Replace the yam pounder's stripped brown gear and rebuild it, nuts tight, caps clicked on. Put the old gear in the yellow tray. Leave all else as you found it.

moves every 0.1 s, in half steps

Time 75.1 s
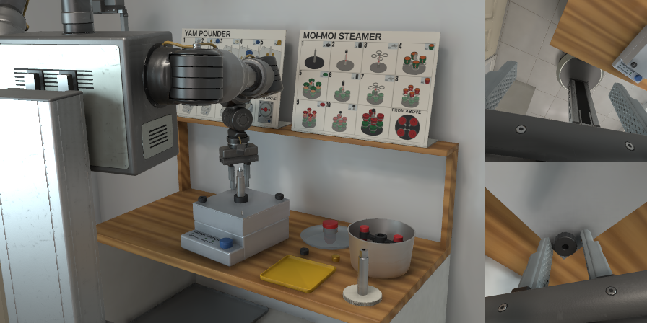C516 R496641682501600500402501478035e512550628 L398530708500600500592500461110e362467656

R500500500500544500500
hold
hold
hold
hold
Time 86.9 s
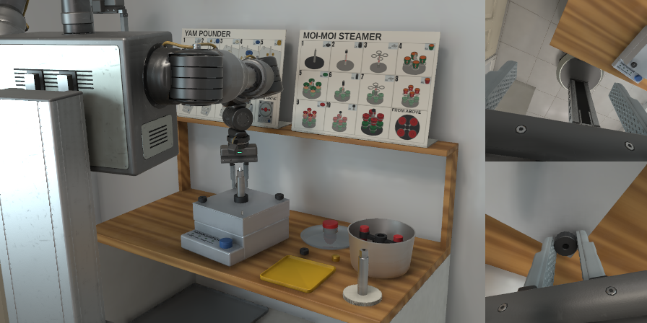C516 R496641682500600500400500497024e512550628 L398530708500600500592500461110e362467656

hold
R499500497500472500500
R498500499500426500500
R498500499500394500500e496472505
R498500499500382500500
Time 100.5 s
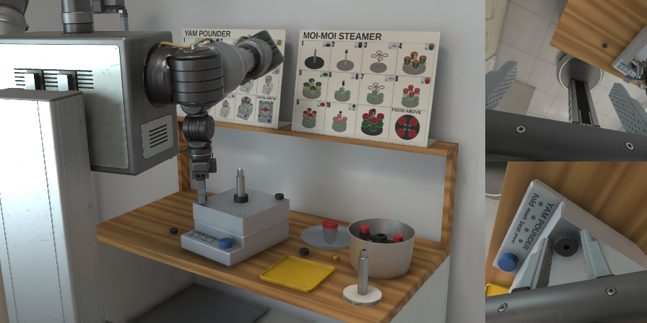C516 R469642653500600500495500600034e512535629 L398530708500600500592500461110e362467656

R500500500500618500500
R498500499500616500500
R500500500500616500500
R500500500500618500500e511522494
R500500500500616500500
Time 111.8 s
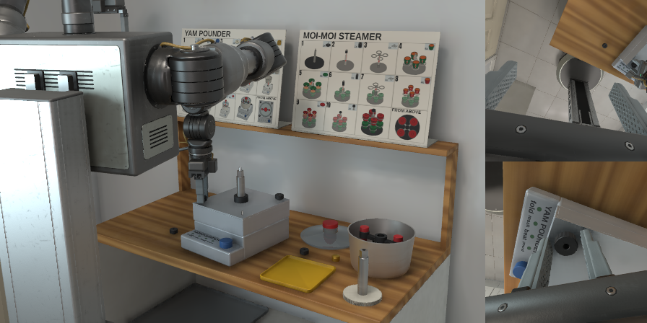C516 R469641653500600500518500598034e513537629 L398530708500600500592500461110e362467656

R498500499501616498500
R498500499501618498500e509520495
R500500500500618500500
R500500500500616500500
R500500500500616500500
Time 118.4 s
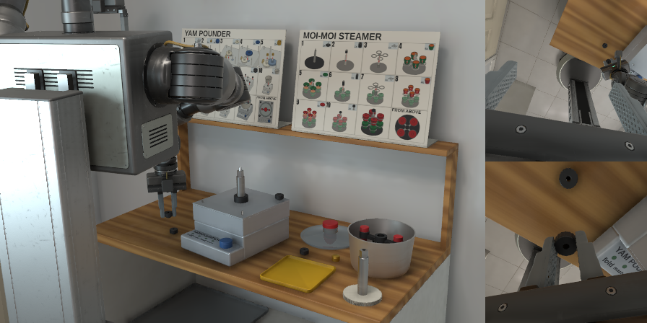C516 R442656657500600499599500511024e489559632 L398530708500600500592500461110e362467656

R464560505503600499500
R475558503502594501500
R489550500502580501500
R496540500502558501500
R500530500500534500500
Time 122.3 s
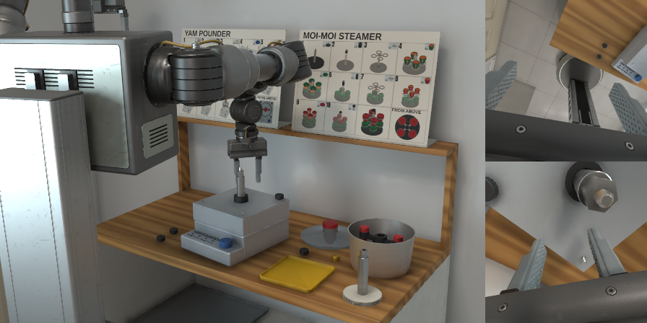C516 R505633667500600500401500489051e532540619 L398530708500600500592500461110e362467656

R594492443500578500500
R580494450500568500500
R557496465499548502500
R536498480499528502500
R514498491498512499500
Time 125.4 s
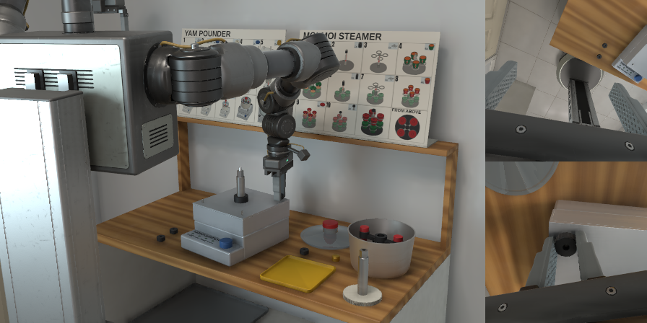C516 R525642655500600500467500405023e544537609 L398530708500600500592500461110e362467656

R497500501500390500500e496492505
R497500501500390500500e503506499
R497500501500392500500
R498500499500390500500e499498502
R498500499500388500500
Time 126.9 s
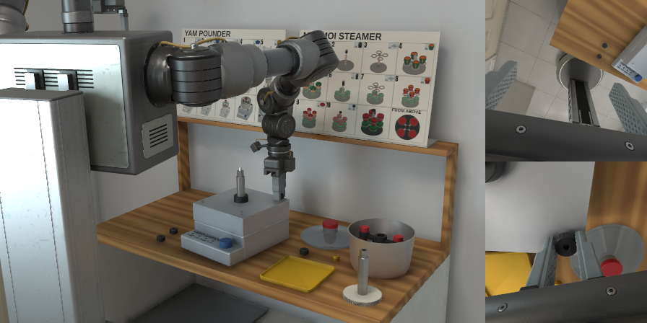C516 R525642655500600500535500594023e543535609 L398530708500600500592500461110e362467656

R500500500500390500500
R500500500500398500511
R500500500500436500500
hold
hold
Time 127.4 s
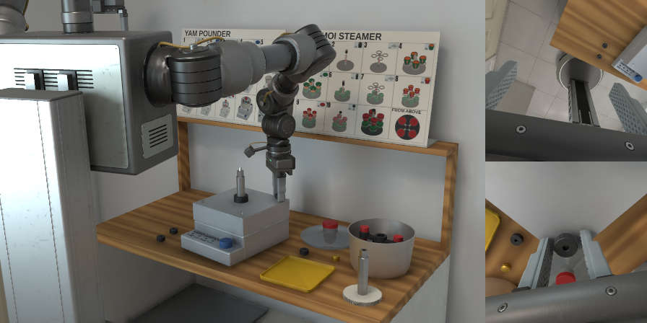C516 R524642655500600500476500597034e542532611 L398530708500600500592500461110e362467656

R500498500
hold
hold
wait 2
R500500500500548500500
R500500500500598500500
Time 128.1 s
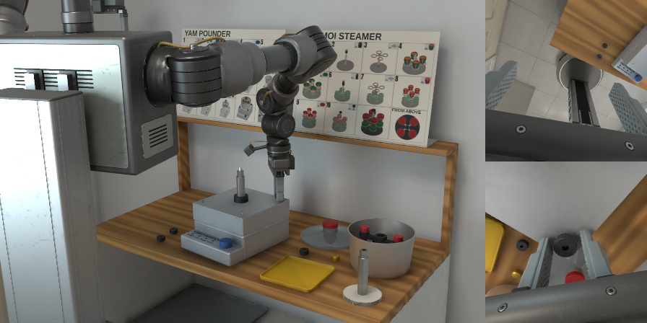C516 R524641655500600500491500600034e542533610 L398530708500600500592500461110e362467656

R501500498500616500500
R501500498500616500500
R501500498500618500500
R500500500500618500500
R500500500498618499500
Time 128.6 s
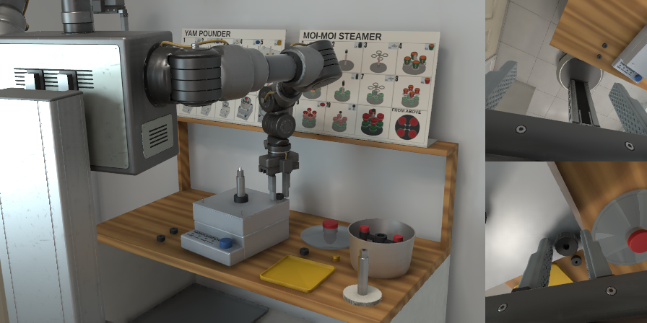C516 R525641655500600500590500543034e546540607 L398530708500600500592500461110e362467656

R500500500498618499500
R499500502501616498500
R498502499500618500500
R500500500500616500500
R500500500500618500500e502518494
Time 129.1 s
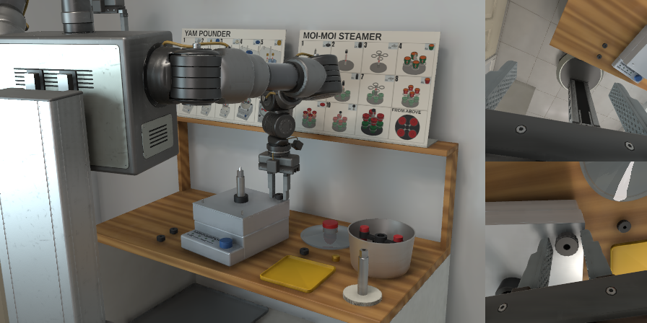C516 R525641655500600500579500439034e547547605 L398530708500600500592500461110e362467656

R498500499500618500500
R500500500500616500500e500506500
R500500500500616500500e499502502
R500498500500618500500e499496504
R499500497500616500500e499502502
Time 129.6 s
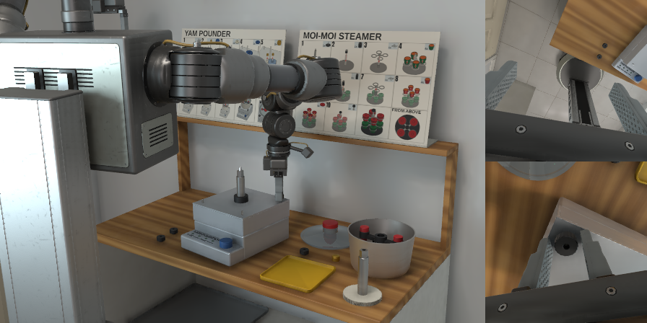C516 R525641655500600500480500402034e547549604 L398530708500600500592500461110e362467657

R500500500500616500500e499500504
R500500500500618500500e499502504
R500498500500616500500e499498504
R498500499500616500500e500500500
R500500500500610500466e499496502
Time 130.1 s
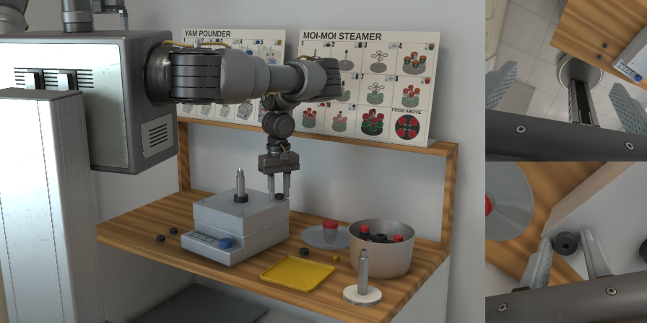C516 R524642655500600500404500474034e547549604 L398530708500600500592500461110e362467656

R500500500500568500500
hold
hold
hold
hold
R498500499500492500500
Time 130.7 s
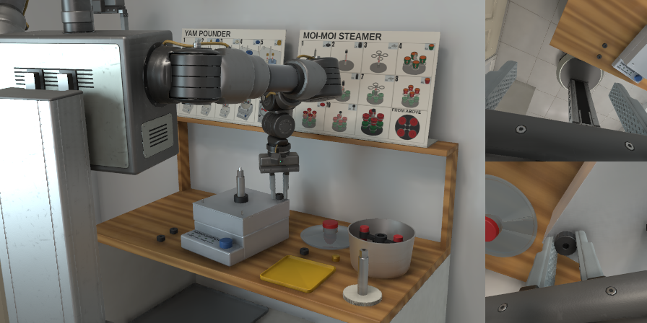C516 R525642655500600500400500493024e547549605 L398530708500600500592500461110e362467656

R498500499499452502500
R498500499499408502500e497476507
R498500499500388500500
R498500499500384500500
R500500500500382500500
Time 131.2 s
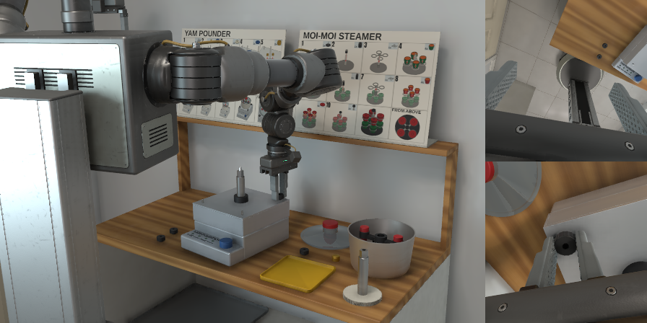C516 R525641655500600500436500423024e546544606 L398530708500600500592500461110e362467657

R500500500500382500500
R500500500500384500500e493472508
R500500500500382500500
R500500500500384500500
R500500500500384500500
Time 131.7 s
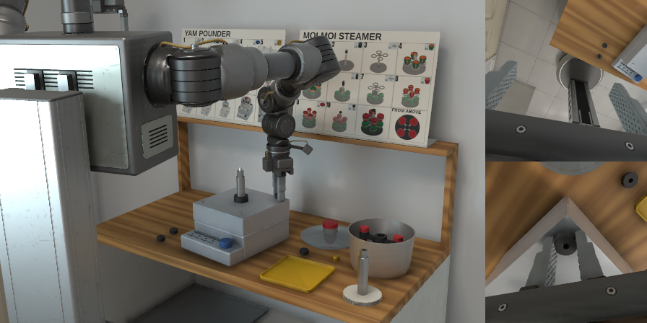C516 R524641655500600500530500405024e545538608 L398530708500600500592500461110e362467656

R500500500500382500500
R499500502500382500500e495490507
R499500502500384500500e499500502
R499500502500384500500e500504500
R499500502500384500500e502502501
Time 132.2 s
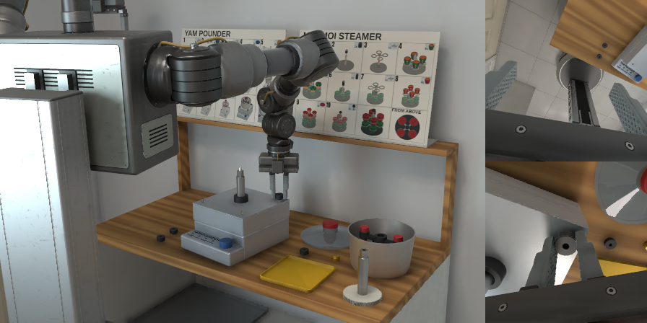C516 R525641655500600500600500495024e544535609 L398530708500600500592500461110e362467656

R499500502500382500500e502502501
R499500502500382500500e499500502
R497500501500384500500e497498503
R497500501500384500500e499500502
R497500501500382500500
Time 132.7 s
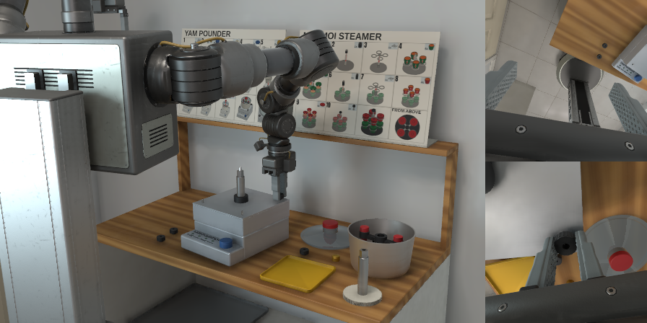C516 R525641655500600500549500587024e543535609 L398530708500600500592500461110e362467656

R497500501500382500500
R497500501500392500511
R497500501500432500500
R497500501500474500500
R500498500
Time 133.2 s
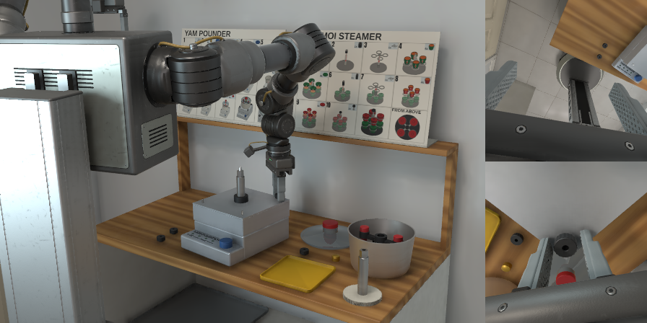C516 R524641655500600500476500597035e541531611 L398530708500600500592500461110e362467656

hold
hold
hold
hold
hold
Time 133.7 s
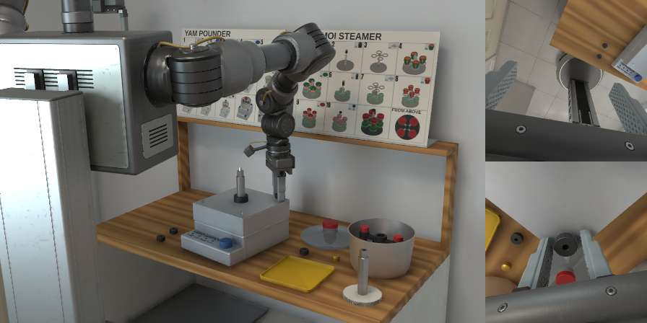C516 R524641655500600500476500597035e541531611 L398530708500600500592500461110e362467656

R500500500500550500500
R500500500500598500500
R501500498500616500500
R501502498500618500500
R500500500500616500500
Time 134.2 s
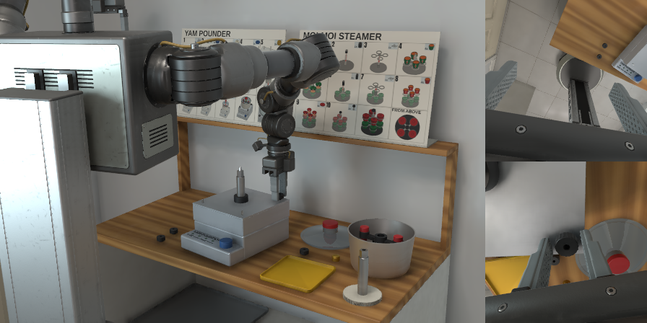C516 R525641655500600500563500578035e544537609 L398530708500600500592500461110e362467656

R500500500500616500500
R498500499500618500500
R500500500501618498500
R500500500501618498500
R498500499500618500500
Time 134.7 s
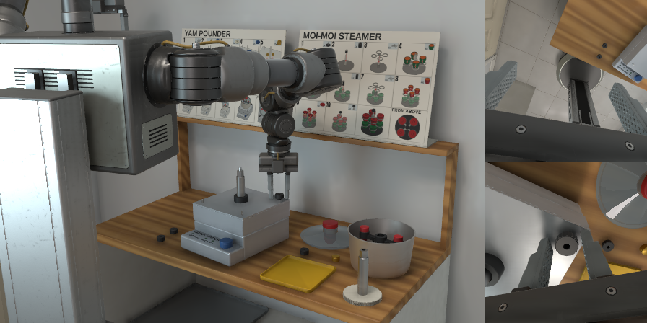C516 R524641655500600500598500478035e546544606 L398530708500600500592500461110e362467656

R500500500500618500500
R500500500500616500500
R500500500500616500500e501514496
R500500500500618500500e500500500
R498500499500616500500e499500502
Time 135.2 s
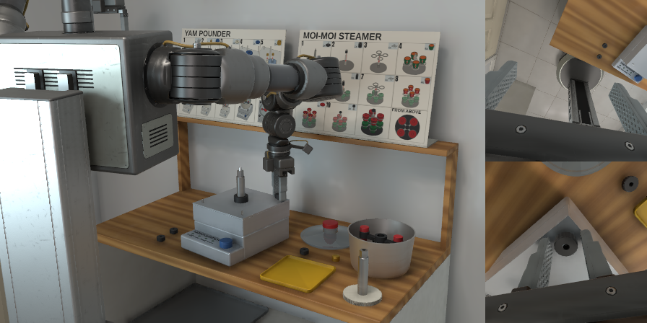C516 R525641655500600500535500406035e547549604 L398530708500600500592500461110e362467656

R497500501500616500500e499498502
R500500500500618500500
R500498500500618500500e500498500
R501500498500618500500
R500500500500618500500e499496502
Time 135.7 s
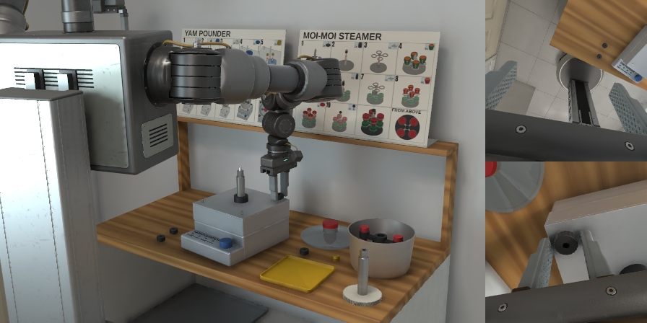C516 R525641655500600500424500435035e547549604 L398530708500600500592500461110e362467656

R498502499500618500500
R499498502500608500466e499492504
R501500498499568502500
R500498500500524500500
hold
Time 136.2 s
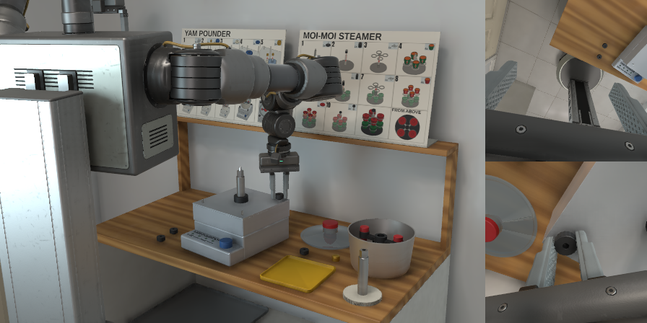C516 R525641655500600500400500493024e547548604 L398530708500600500592500461110e362467656

hold
hold
R498500499500492500500
R498500499500450500500
R498500499500406500500
R498500499500388500500e494472509
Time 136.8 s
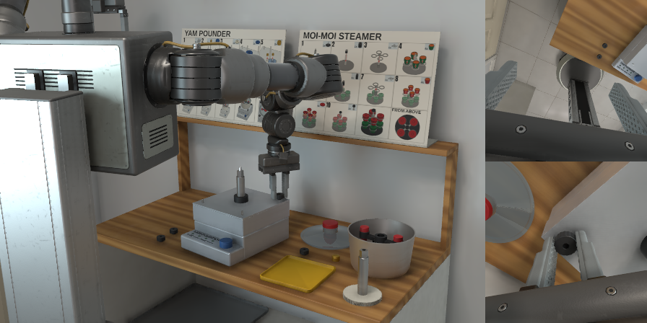C516 R525641655500600500409500458024e547547605 L398530708500600500592500461110e362467656

R498500499500384500500 Le499496497
R498500499500382500500
R500500500500382500500
R500500500500380500500
R500500500500382500500e489470511
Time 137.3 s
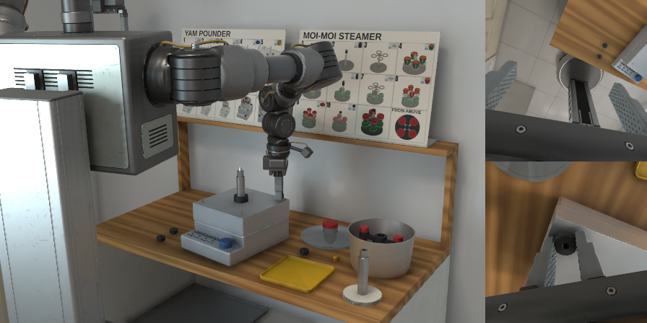C516 R524641655500600500486500401024e546540607 L398530708500600500592500461110e362467656

R500500500500382500500
R500500500500384500500
R500500500500384500500e493486506
R499500502500382500500e496494505
R499500502500384500500e499498504
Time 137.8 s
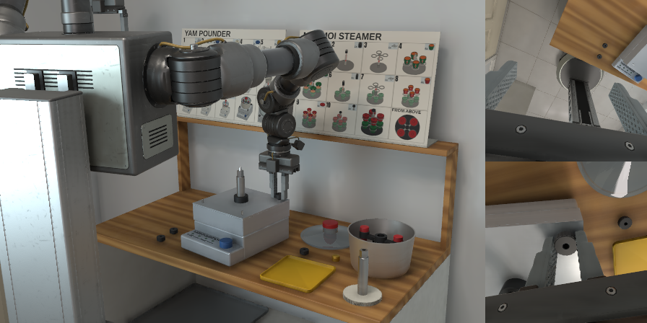C516 R525641655500600500588500453024e544535609 L398530708500600500592500461110e362467656

R499500502500384500500e499502502
R499500502501384498500e500504500
R499500502500382500500e502502501
R499500502500382500500e502502501
R497500501500380500500
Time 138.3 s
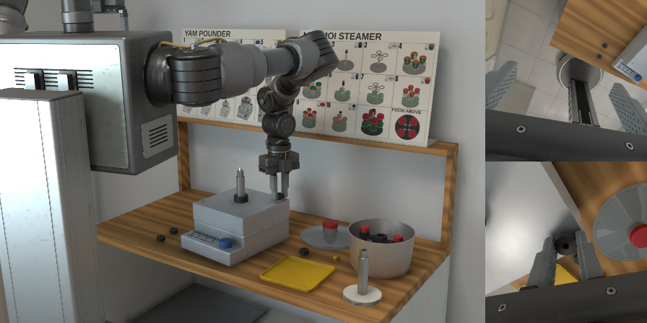C516 R525641655500600500582500558024e544535609 L398530708500600500592500461110e362467656

R497500501500382500500e499498502
R497500501500382500500e503504499
R497500501500384500500e503504499
R497500501500392500510
R497500501500430500500
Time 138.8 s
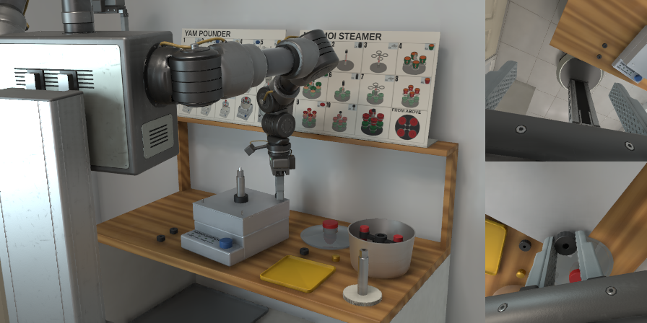C516 R525641655501600500496500600024e543534610 L398530708500600500592500461110e362467656

R497500501500476500500
hold
hold
hold
hold
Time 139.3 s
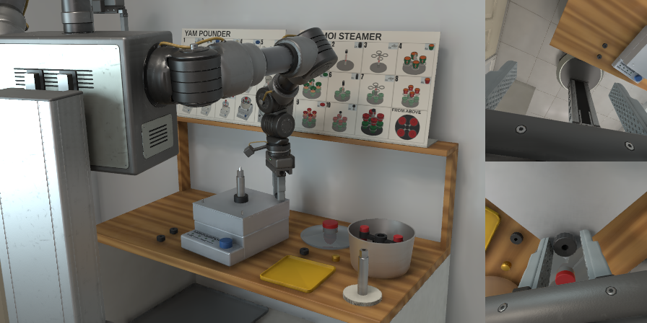C516 R525641655501600500476500597034e543534610 L398530708500600500592500461110e362467656

hold
hold
R498500499500550500500
R500500500500598500500
R501500498500616500500
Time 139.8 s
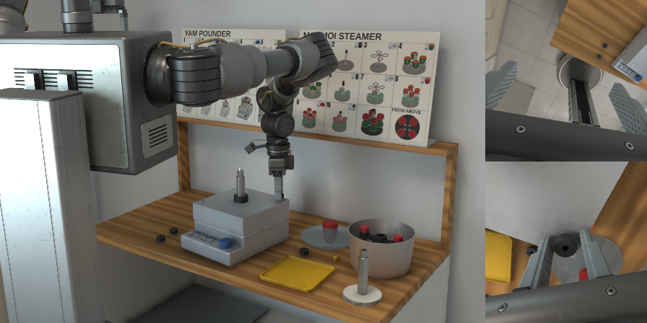C516 R524641655500600500523500597034e544536609 L398530708500600500592500461110e362467656

R501500498500618500500
R501500498500618500500
R500500500500618500500
R500500500500616500500
R500500500501616498500
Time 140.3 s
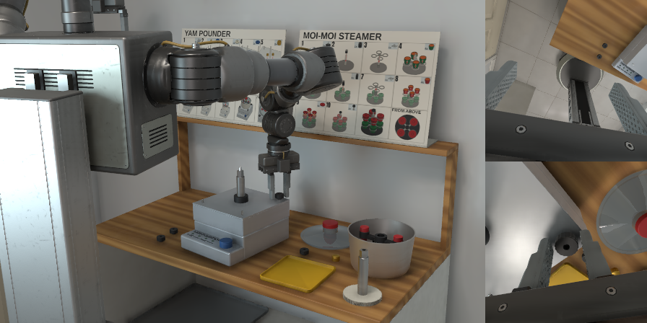C516 R525641655500600500597500523034e546543606 L398530708500600500592500461110e362467656

R500500500501618498500e503518493
R500502500500618500500
R500500500500618500500
R499502497500618500500e505512493
R500500500500618500500e503502499
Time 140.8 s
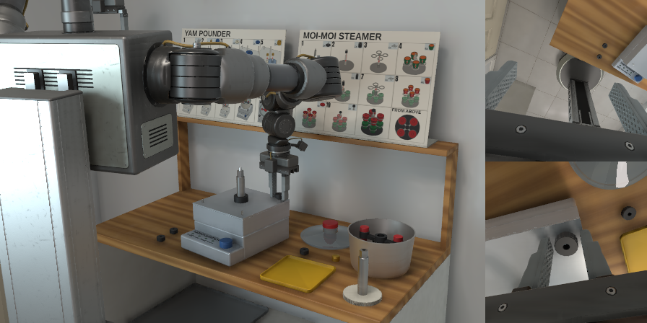C516 R525641655500600500563500423034e547548604 L398530708500600500592500461110e362466656

R500498500500618500500e499500502
R500498500500616500500e500498500
R498500499500616500500e499498502
R498500499500616500500e500502500
R499498502500616500500e500502500
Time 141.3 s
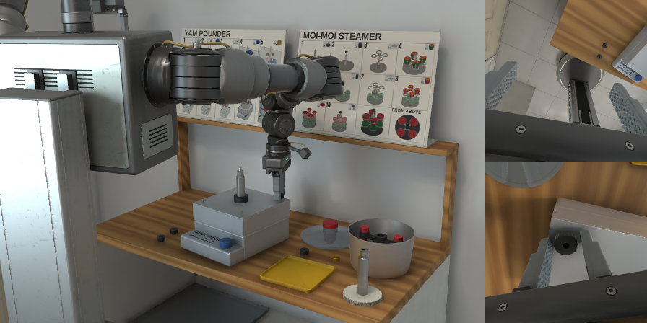C516 R524641655500600500470500405034e547548604 L398530708500600500592500461110e362467656

R500500500500618500500e500502500
R500500500500616500500e499496502
R500500500500618500500e500498500
R498500499500610500466e501500498
R501500498500568500500
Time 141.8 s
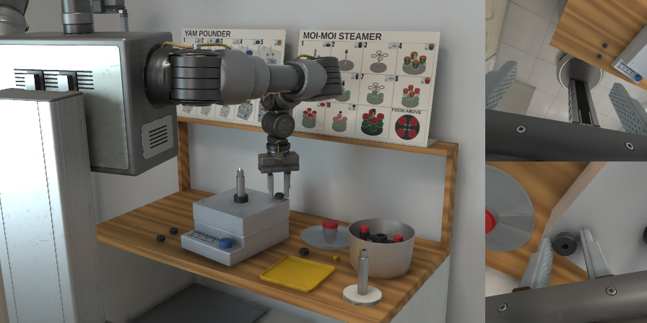C516 R524641655500600500401500489034e547548604 L398530708500600500592500461110e362467656

R500500500500524500500
R500500500
hold
hold
R498500499500492500500
R498500499500450500500
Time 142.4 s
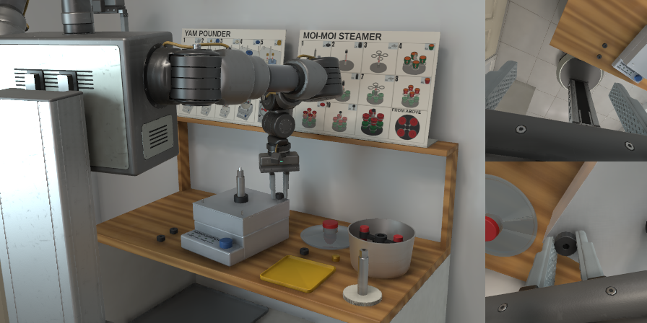C516 R525641655500600500400500492024e547549604 L398530708500600500592500461110e362467656

R498500499499406502500
R498500499500388500500e496478509
R498500499500382500500
R498500499500380500500
R498500499500382500500e494474510
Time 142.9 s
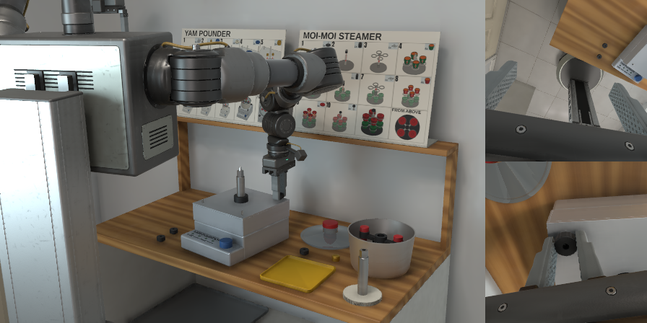C516 R525641655500600500445500417024e547543606 L398530708500600500592500461110e363467656

R498500499498382499500
R498500499500382500500
R498500499500384500500e491472512
R498500499500384500500
R500500500500384500500e493486506
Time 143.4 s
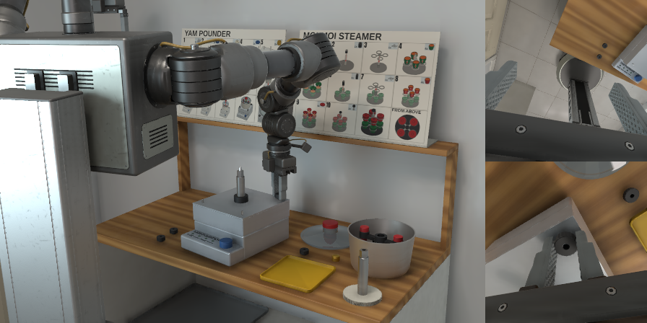C516 R525641655500600500559500419024e544536609 L398530708500600500592500461110e362467656

R500500500500382500500
R500500500500380500500e499498502
R497500501500382500500e499502502
R497500501500384500500e497504501
R497500501500382500500e502504501
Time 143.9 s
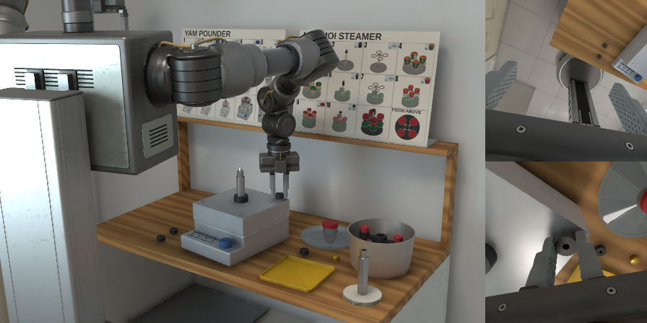C516 R525641655500600500600500506024e543535609 L398530708500600500592500461110e362466656

R497500501500382500500
R497500501500382500500e499498502
R497500501500382500500e504502500
R497500501500382500500e500504500
R500500500500382500500
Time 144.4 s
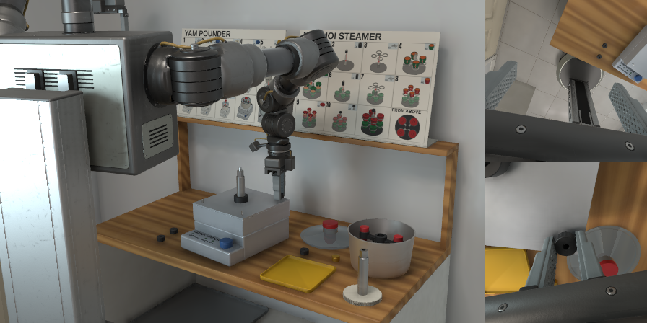C516 R525641655500600500529500596024e543535609 L398530708500600500592500461110e362467656

R498498499500390500500
R498496499500432500500
R497496501500476500500
hold
hold
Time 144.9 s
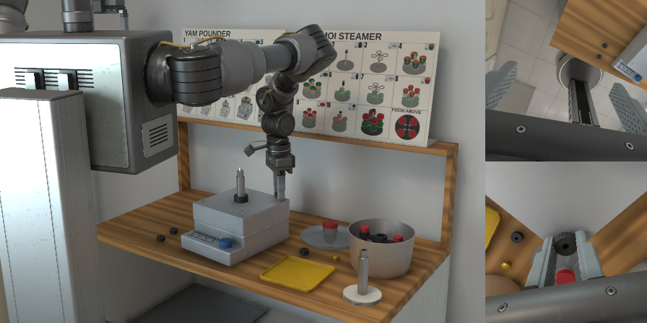C516 R525641655501600500476500597024e542532611 L398530708500600500592500461110e362466656

hold
hold
R498484499
R498472499499504502500
R500466500499516502500
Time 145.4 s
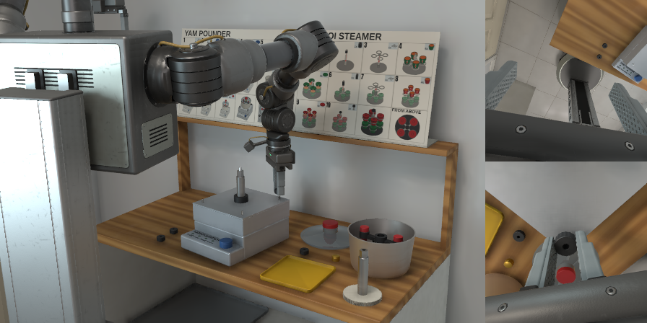C516 R524637655500600500478500598024e543530610 L398530708500600500592500461110e362466656

R501468498500532500500
R498466495500556500500
R496464488500580500500
R490480470500594500500
R484498455500600500500
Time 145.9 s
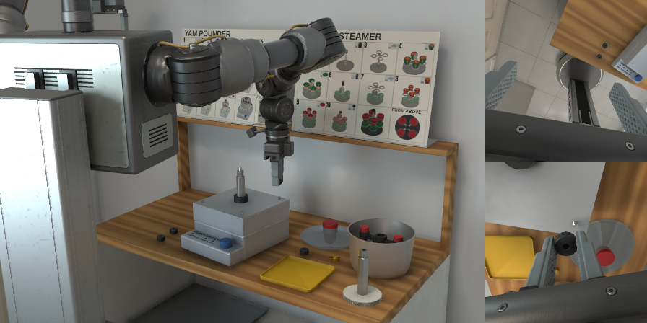C516 R523630651500600500544500590024e547528605 L398530708500600500592500461110e362466656

R477510444500602500500e526520472
R476514441500604500500e523516475
R477516439498604499500
R476514441499604502500
R476516441500604500500
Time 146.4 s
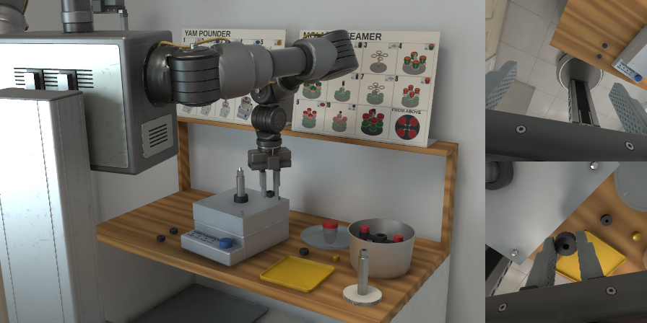C516 R517633635500600500599500514024e554534598 L398530708500600500592500461110e362467656

R476516441500604500500
R477516439499604502500
R477518439499606502500e511520483
R477522444498604499500
R478526446498604499500
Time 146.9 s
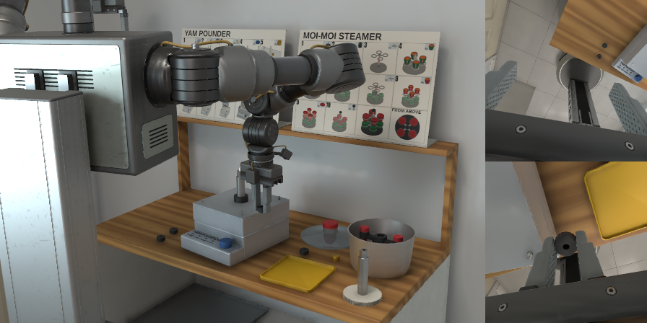C516 R510639619500600500567500425024e557541593 L398530708500600500592500461110e362467656

R479532449498604499500
R481538451500604500500
R482542452500604500500e502540490
R482544454500604500500e499542491
R483546461500600500500e499542491
